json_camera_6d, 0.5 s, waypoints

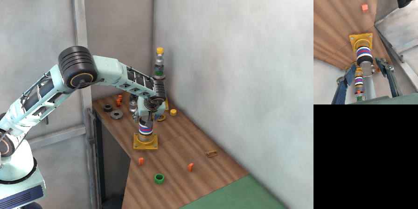R -42 55 1576, -14 35 93, -98 9 -18, 72. Base. Camera 1092, 4 -82 -57
{"arm": {"position": [-0.042, 0.055, 1.576], "rotation": [0.147, 0.932, -0.332, -0.979, 0.089, -0.184], "gripper": 0.072}, "base": [0.000, 0.000, 0.000]}

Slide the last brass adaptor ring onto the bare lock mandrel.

{"arm": {"position": [0.017, 0.073, 1.534], "rotation": [0.153, 0.930, -0.333, -0.978, 0.093, -0.189], "gripper": 0.076}, "base": [0.000, 0.000, 0.000]}
